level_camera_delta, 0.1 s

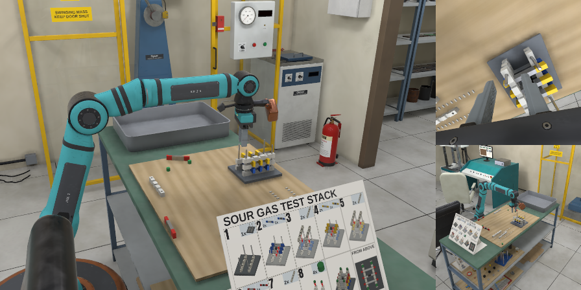R 99 587 1421, 0 100 0, -16 0 99, 37. Base. Camera 758, 0 39 92, 100 -1 0

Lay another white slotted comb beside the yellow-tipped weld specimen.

R444497484500525500500 B500500500
